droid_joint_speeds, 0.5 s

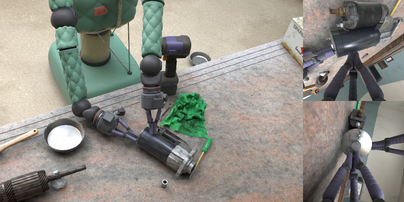R joints 25 93 28 13 103 54 -105, 781 -169 491, 83 55 -9, -34 62 71, 8. L joints -15 98 -2 31 -36 24 4, 815 -118 546, 57 -19 -80, 51 84 16, 2. Torso joints 21. Camera 1490 -629 1648, -54 39 -74, 48 87 11

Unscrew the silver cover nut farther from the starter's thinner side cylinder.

[0.00, 0.00, -0.09, 0.13, 0.04, 0.02, -0.06, 0.78, 0.00, 0.00, 0.00, 0.00, 0.00, 0.00, 0.00, 1.00, 0.001]
